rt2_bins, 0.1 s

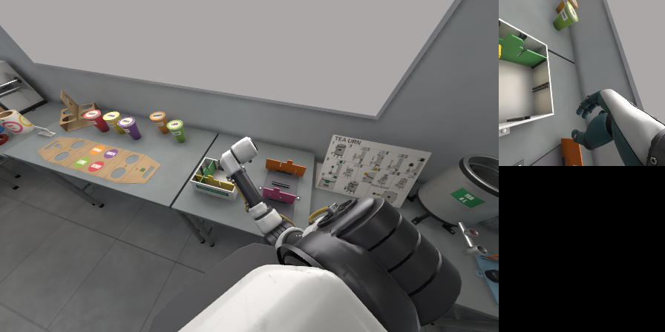R 488 -341 170, 0 -40 -91, 99 -14 6, 29, tips 15 25 125, 23 69 125, 6 69 125, -10 40 65, -21 39 59. Base. Head -35 50. Camera 54 -47 742, 52 -36 -77, -57 -82 0

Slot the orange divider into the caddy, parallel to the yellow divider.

0 119 109 128 116 131 101 177 128 128 128 128 128 128 128 128 128 128 128 128 128 128 128 128 128 128 128 128
